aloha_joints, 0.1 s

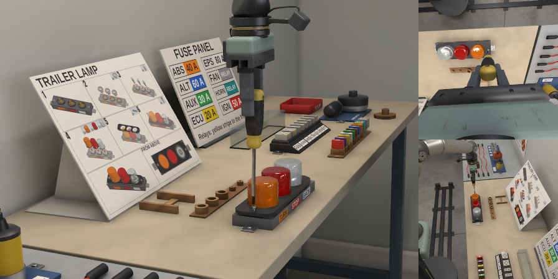R joints 63 25 14 92 -7 63 -140, 366 -422 214, 0 0 -100, 100 5 0, 31. Torso joints 488. Camera 1404 18 425, -87 -44 -23, -44 90 -4
[1.095, 0.444, 0.246, 1.607, -0.121, 1.102, -2.441, 0.28, 0.488]

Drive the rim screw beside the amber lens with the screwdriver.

[1.094, 0.450, 0.245, 1.614, -0.122, 1.089, -2.439, 0.21, 0.489]
